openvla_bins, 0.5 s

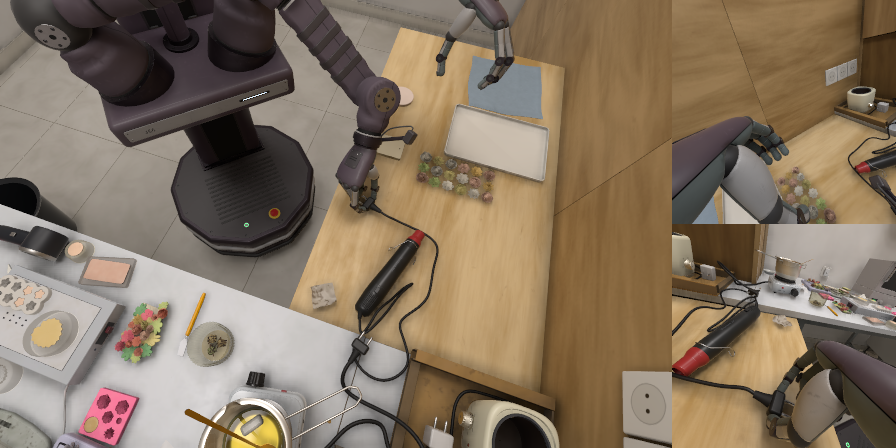R 78 -52 801, 23 59 77, -66 68 -32, 17, tips 13 17 140, 15 60 140, 7 37 66, -9 37 58, -23 35 52. L 251 -295 640, -11 74 66, -83 -43 34, 70, tips 15 1 140, 21 -84 141, 4 -85 141, -13 -85 136, -28 -88 121. Camera 705, 2 -40 -92

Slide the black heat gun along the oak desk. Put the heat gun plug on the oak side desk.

128 128 128 128 128 128 52 127 109 131 127 148 134 128 128 128 128 128 128 128 128 128 128 128 128 128 128 128 157 128 128 128 128 128 128 128 128 128 128 128 128 128 128 128
